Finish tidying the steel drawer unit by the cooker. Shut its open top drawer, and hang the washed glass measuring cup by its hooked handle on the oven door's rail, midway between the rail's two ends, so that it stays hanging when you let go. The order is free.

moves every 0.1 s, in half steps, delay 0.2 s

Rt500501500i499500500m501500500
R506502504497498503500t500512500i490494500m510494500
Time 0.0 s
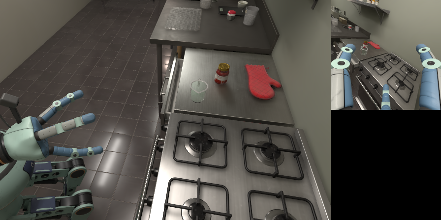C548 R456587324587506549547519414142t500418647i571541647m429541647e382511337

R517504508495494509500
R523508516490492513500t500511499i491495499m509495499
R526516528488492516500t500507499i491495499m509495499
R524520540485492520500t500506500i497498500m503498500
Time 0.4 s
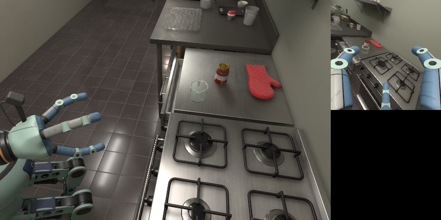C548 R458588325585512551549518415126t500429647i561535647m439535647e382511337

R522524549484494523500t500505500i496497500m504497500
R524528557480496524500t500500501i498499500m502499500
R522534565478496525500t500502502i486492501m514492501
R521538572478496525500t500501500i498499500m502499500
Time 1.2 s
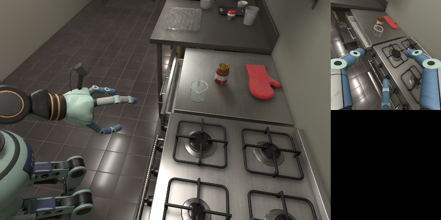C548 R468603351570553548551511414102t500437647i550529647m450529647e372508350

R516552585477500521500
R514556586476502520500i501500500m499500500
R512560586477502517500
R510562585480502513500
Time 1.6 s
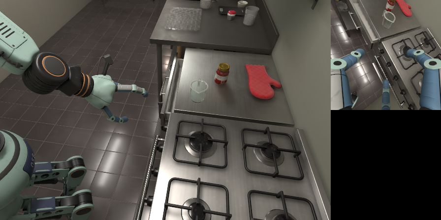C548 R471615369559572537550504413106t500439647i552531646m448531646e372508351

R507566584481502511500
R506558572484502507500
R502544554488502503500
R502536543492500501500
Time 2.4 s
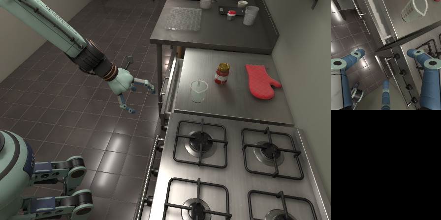C548 R473639397551584516547488413106t500439647i553530646m447530646e393517362

R501582572489500494500
R502582567492502493500
R503584565494502492500
R504586562493500490500
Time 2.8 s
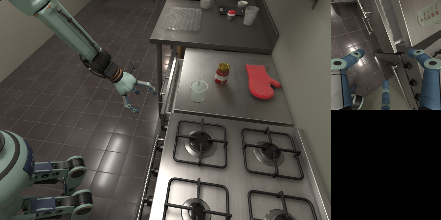C548 R473656412555583508546478414106t500439647i553530646m447530646e404528376

R505588559495498489500
R507586554498498490500
R510582546498498490500
R511578543499498492500
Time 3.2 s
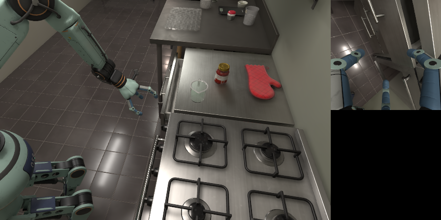C548 R475675425561579504543471415106t500439647i553530646m447530646e412545392

R512570536499500494500
R511560530499500494500
R510546522499498494500
R506530513
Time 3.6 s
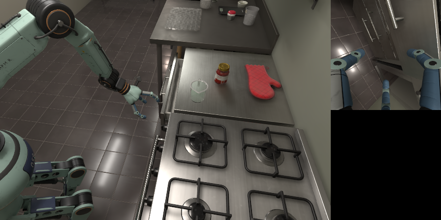C548 R477692434565576503542467415106t500439647i553530646m447530646e416563403

hold
hold
hold
hold
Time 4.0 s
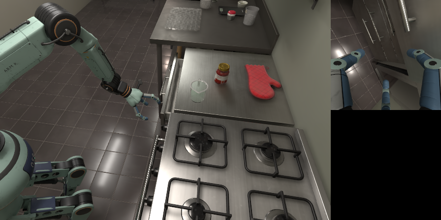C548 R478697437567574503542466416106t500439647i553530646m447530646e417571406

R513500499
R524500496
R532500492
R534500493
R537498494
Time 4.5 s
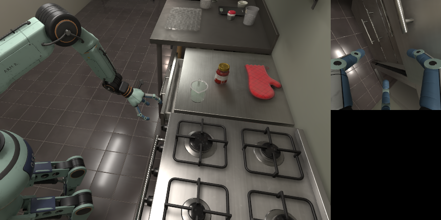C548 R481697436567574503542466416106t500439647i553530646m447530646e418572405

R539498494
R542502492i505504500
R542502492i506505500
R541502493i507506500
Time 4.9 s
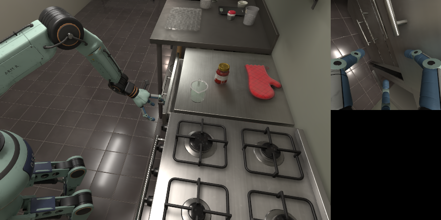C548 R488697435567574504542466416102t500439647i548527646m447530646e421573403

R541500493i508507500
R537500494i508507500
R534500493i509507500
R528498494i509507499
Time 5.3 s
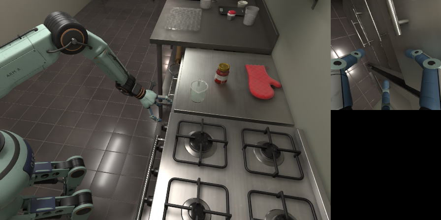C548 R497697434567574504542466416103t500439647i550528647m447530646e424576400

R524498496
R520500495
R514500498i503503499
R511500500i497498500
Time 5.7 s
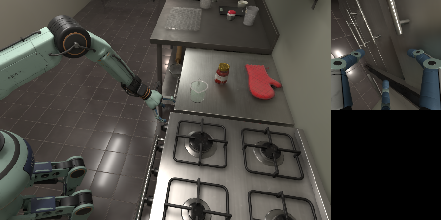C548 R503697433567574504542466416108t500439647i555532647m447530646e426578399

R511500500i498498500
R508502499
hold
hold
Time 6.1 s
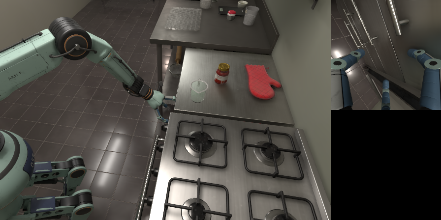C548 R505697433567574504542466416106t500439647i552531646m447530646e427579398

R489498500i503502501
R476494504500500500500
R467478504500496500500i501501500
R464458503503494501500i499500500
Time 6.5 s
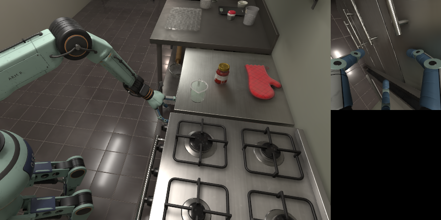C548 R505696432567574504542466416106t500439647i553530646m447530646e426578398

R466440498503490503500
R471428493503488503500
R480418489504486505500
R492412486504484505500
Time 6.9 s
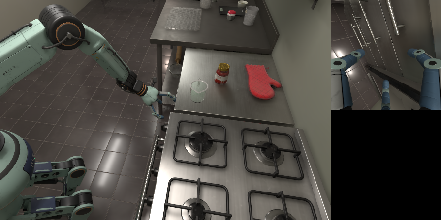C548 R497688433567574508546468417107t500439647i554531647m447530646e423567397

R510406483507482506500
R526408480507482506500
R541408475507484506500
R551412473506484508500
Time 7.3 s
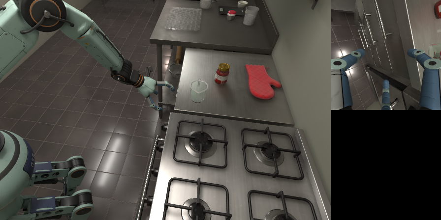C548 R495669430563576519557473422107t500439647i554531647m447530646e419549388

R560416473506484508500
R567422472506484508500
R571430473503486507500
R573434472503488507500
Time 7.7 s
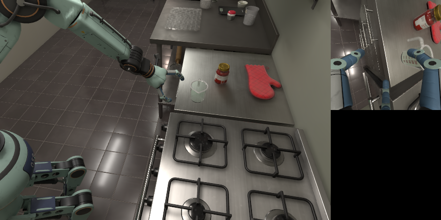C548 R506649425555578530568480429107t500439647i554531647m447530646e417540376

R570444475503488507500
R565452478503490507500
R553464481502492505500
R541474484502494504500
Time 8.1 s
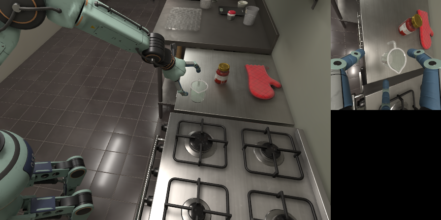C548 R521635419547580538575486436107t500439647i554531647m447530646e421541370

R523486492
hold
hold
hold
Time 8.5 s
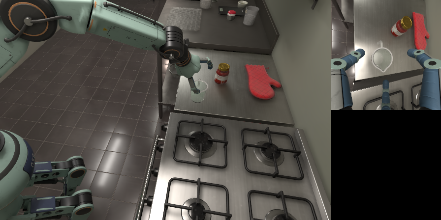C548 R530629416542581540579489439107t500439647i554531647m447530646e426546367

R507514501
R512530503500498500500
R518544505
R518550507500498500500
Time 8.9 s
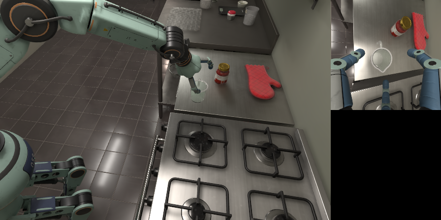C548 R531630416543581540579489439107t500439647i554531647m447530646e427547367

R515554509
R510552508t500505500i496498500m505497500
R508546507
R506540504i496498500m505497500
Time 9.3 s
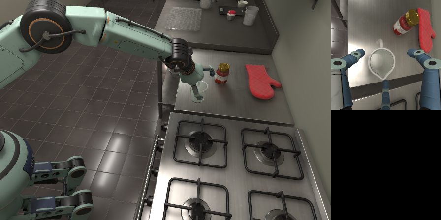C548 R534640418542581541580489440107t500439647i554531647m447530646e432555369

R503530503t500502500i496497500m505497500
R501522502i496497500m505497500
R501516502t500501500i496497500m505497500
R500512500t500503500i496498500m505497500
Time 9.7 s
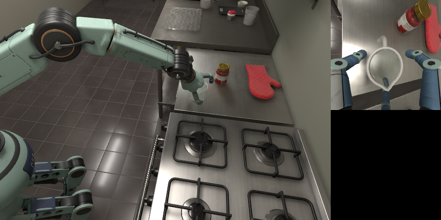C548 R536649419542581541580489440096t500444647i549529647m453527646e435561370

R500506500t500503500i496498500m505497500
Rt500504500i496498500m504498500
Rt500504500i496497500m504498500
Rt500505500i496497500m504498500
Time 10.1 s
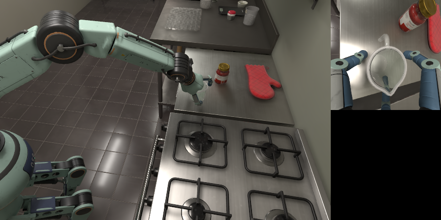C548 R536652419542581541580489440086t500446647i545526647m458524646e435563370

Rt500505500i496497500m504498500
Rt500505500i496498500m504498500
Rt500505500i495498500m504498500
Rt500505500i495498500m504497500
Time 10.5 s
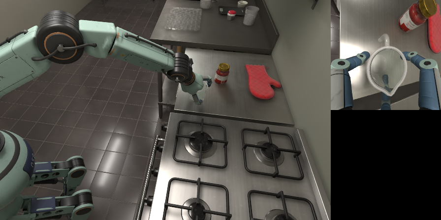C548 R536652419542581541580489440076t500451647i540523647m463522646e435563370

Rt500499500i495497500m499500500
Rt500505499i494496499m506496499
Rt500517496i481488494m520488494
Rt500528492i469482487m533481486
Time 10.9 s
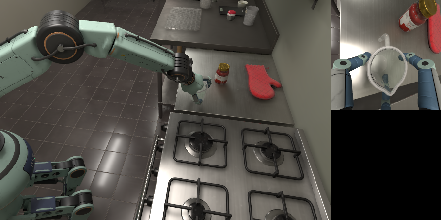C548 R536652419542581541580489440071t500454647i536521647m464521647e435563370

R500498500t500531491i466480484m536479483
R500492500t500530491m534479483
R500484500
R498468501i469481486
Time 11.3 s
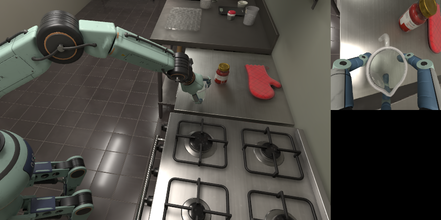C548 R536652419542581541580489440064t500456646i533519646m467520646e435563370

R494454501
R487448501
R483450501
R484460503
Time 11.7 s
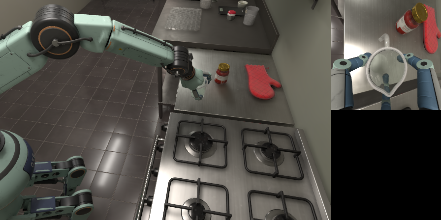C548 R535645419542581541580489440064t500456646i533519646m467520646e434559370

R488472503m533478483
R492486501
hold
hold
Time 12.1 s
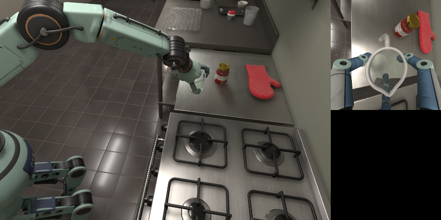C548 R532637420542581541579489440064t500456646i532519646m466520646e430552369

hold
R488496492500506500500
R476494485500512500500
R463492477501516497500
R455492472501520497500
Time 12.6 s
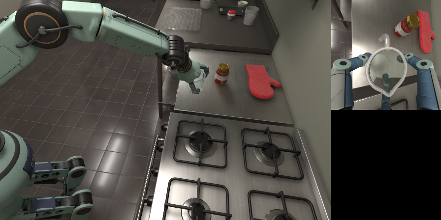C548 R531637419543581540578489439064t500456646i532519646m466520646e429551369

R443494466501524497500
R436496461503526497500i471480486m533477482
R432498456503530497500
R428502451503532497500
